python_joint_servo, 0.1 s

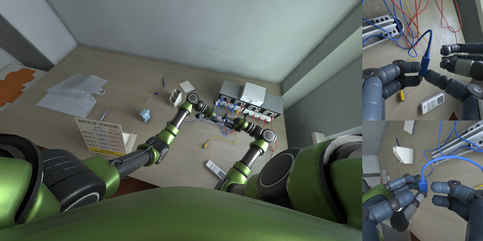R joints 43 -9 110 93 -96 89, 460 -271 978, 57 56 -60, -24 -59 -77, 25, tips 0 -22 129, 12 20 130, -12 21 131. L joints -32 24 71 77 -91 71, 463 -248 953, -10 -67 -74, -68 -50 54, 4, tips 0 11 129, 12 -11 130, -12 -10 130. Torso joints 669. Base. Head 0 62. Camera 98 -2 1655, 47 0 -88, 0 -100 0
right.servo_j([0.745, -0.166, 1.919, 1.625, -1.679, 1.555])
right.gripper.move(0.025)
right.move_thumb(0.000, -0.022, 0.129)
right.move_index(0.012, 0.020, 0.130)
right.move_middle(-0.012, 0.021, 0.131)
left.servo_j([-0.562, 0.424, 1.246, 1.350, -1.585, 1.239])
left.gripper.move(0.004)
left.move_thumb(0.000, 0.011, 0.129)
left.move_index(0.012, -0.011, 0.130)
left.move_middle(-0.012, -0.010, 0.130)
torso.move(0.669)
base.move(0.000, 0.000, 0.000)
head.move(-0.001, 1.081)

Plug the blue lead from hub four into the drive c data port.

right.servo_j([0.694, -0.200, 1.923, 1.591, -1.590, 1.488])
right.move_middle(-0.012, 0.021, 0.130)
left.servo_j([-0.562, 0.425, 1.243, 1.350, -1.584, 1.238])
left.gripper.move(0.000)
left.move_thumb(0.000, 0.003, 0.125)
left.move_index(0.012, -0.001, 0.125)
left.move_middle(-0.012, -0.002, 0.125)
head.move(-0.002, 1.081)
